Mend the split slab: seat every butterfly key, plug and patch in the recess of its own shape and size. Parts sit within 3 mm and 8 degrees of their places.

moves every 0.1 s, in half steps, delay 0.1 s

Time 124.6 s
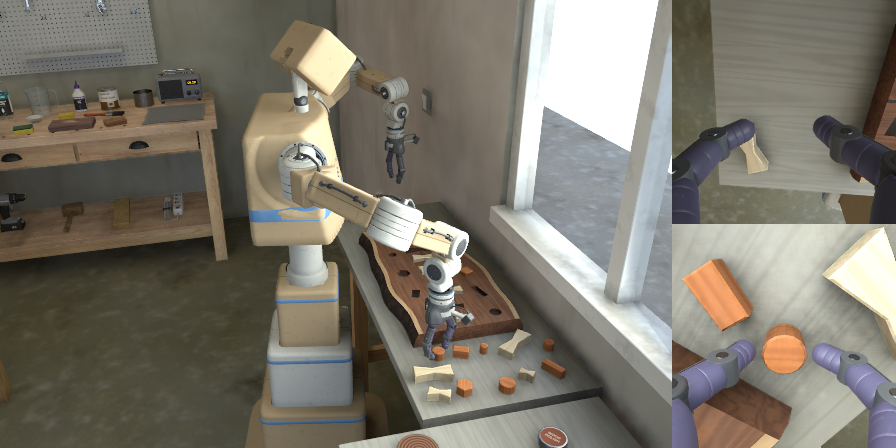C526 R555739558500600500430500428037t500473646i500526646e524637527 L544704751500600500535500406040t500529646i500472647e506619786

Rt500505500i500495500
Rt500505500i500495500
R498494500t500501500i500499500
R498480500t500514495i500478492
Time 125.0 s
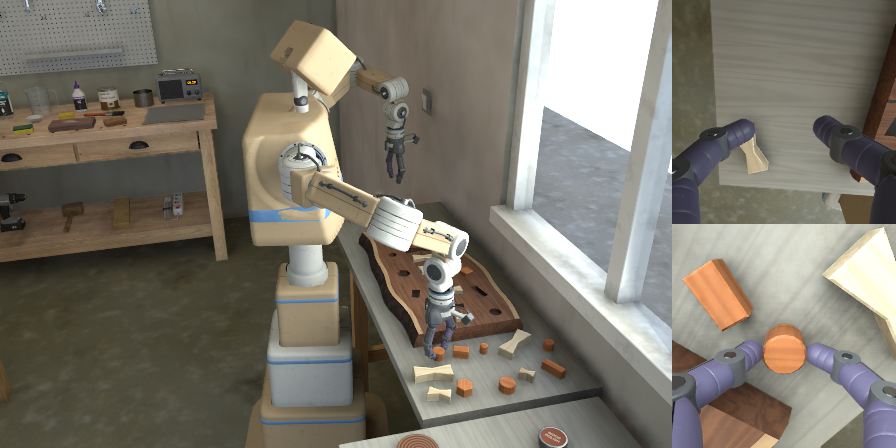C526 R555739558500600500430500428028t500478646i500523647e524637527 L544704751500600500535500406040t500529646i500472647e506619786

R500460500t500528486i500459477
R505438505500496500500t500538477i500448462
R516424515500492500500i500450463
R539432534500490500500t500537478i500449463
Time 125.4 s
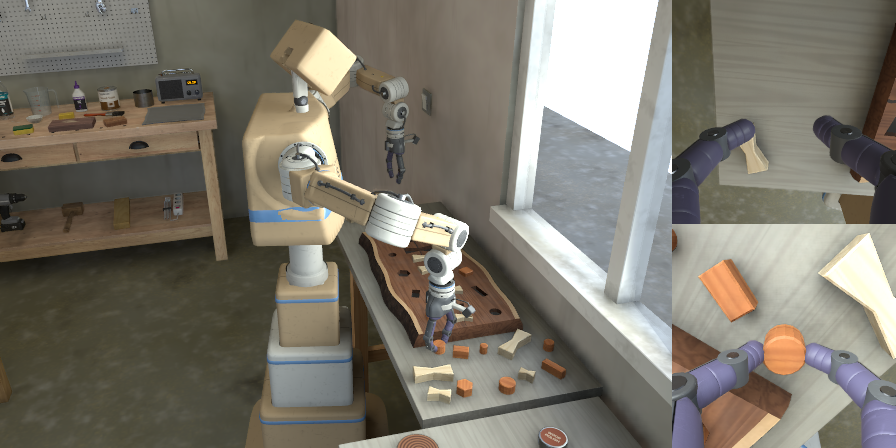C526 R556731558500600500432500427024t500480645i500520646e523631527 L543704751500600500535500406040t500529646i500472647e506619786

R557454549500490502500e553468554
R572476559500490502500t500534481i500450466e564482572
R576488562500490500500t500529485i500456473
R575496564500492500500t500524490i500463481
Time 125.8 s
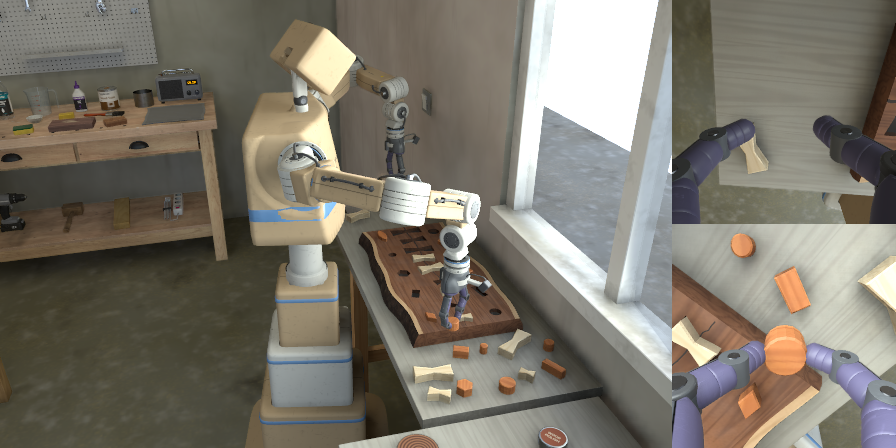C526 R569723568500600500437500422024t500481645i500521646e534627539 L544705751500600500535500406040t500529646i500472647e506619786

R575496564500492498500t500518493i500471487
R574498561500492498500t500519493i500470486
R576500562500492498500t500524490i500465482
R565502554500492498500t500528487i500460478
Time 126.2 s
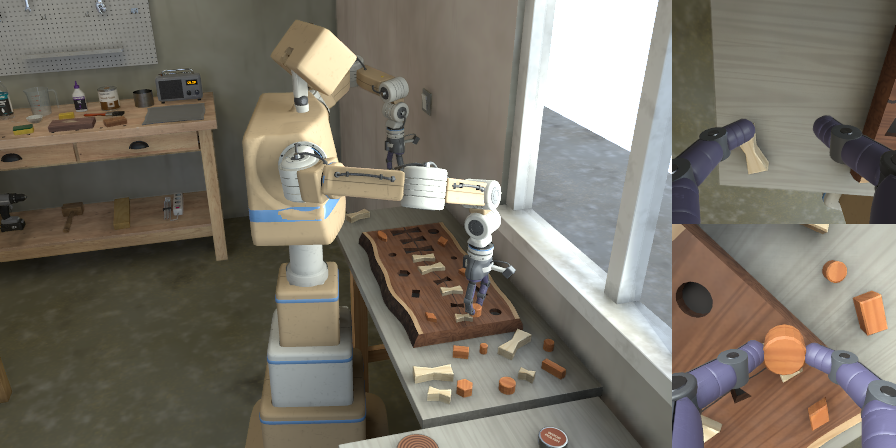C526 R583722580500600500441500419025t500479645i500521646e542628553 L544705752500600500535500406040t500529646i500472647e506619786

R556502545500494498500t500531484i500456473
R542502532500496498500t500534481i500452468
R531500525500496498500t500531484i500456473
R514498512t500526488i500462479
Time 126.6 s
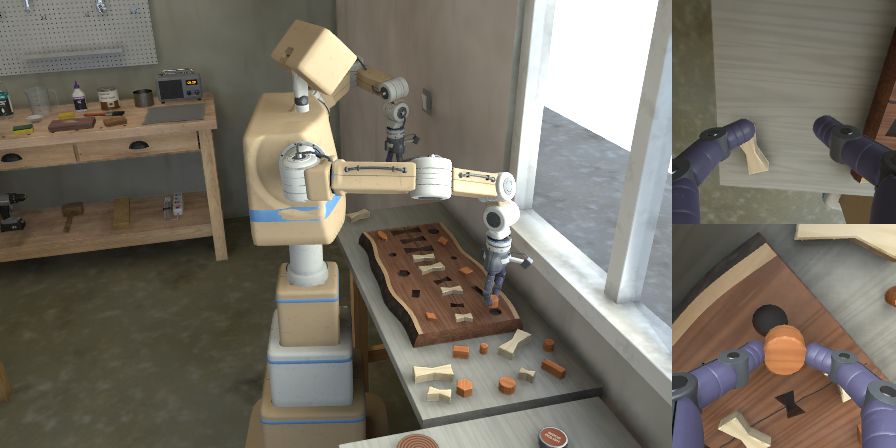C526 R596723591499600500445500416024t500480645i500520646e548633575 L544705752500600500535500406040t500529646i500472647e506619786

Rt500520492i500469486
Rt500517493i500472488
hold
Rt500518493
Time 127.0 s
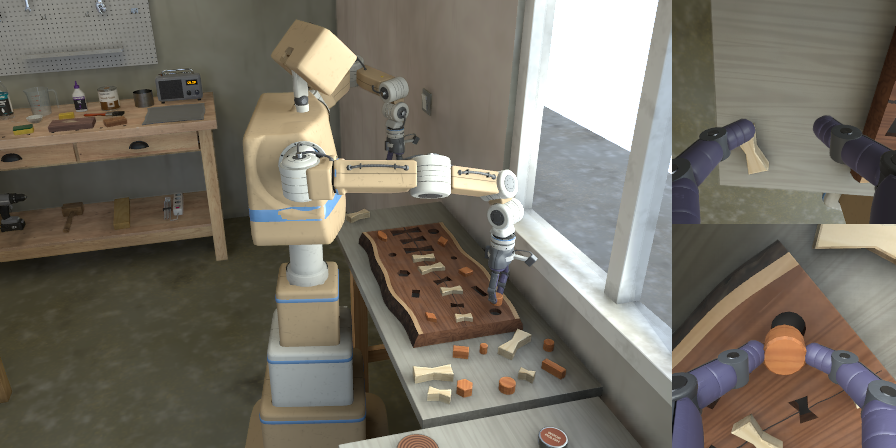C526 R597723592500600500446500416025t500480645i500521646e548633577 L544705752500600500535500406040t500529646i500472647e506619786

hold
R494498497
R493498495
hold
R494496497
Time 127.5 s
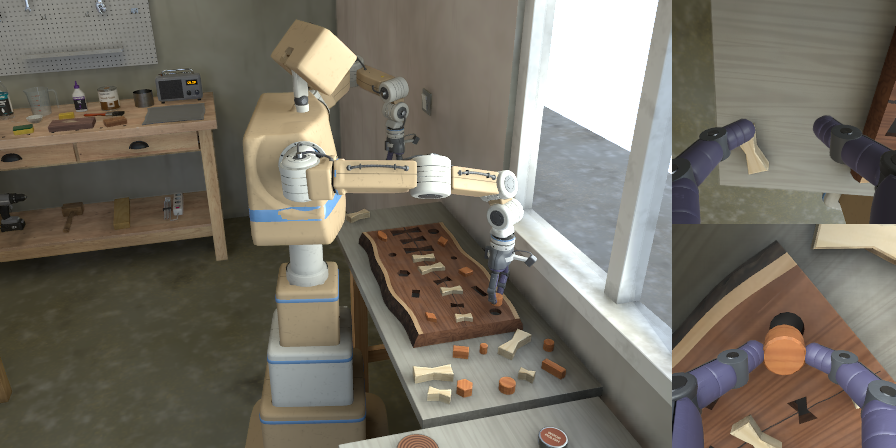C526 R597724591500600500446500416025t500479645i500521646e548633576 L544705752500600500535500406040t500529646i500472647e506619786

hold
hold
R494510497
R495522495498500502500
R495526495
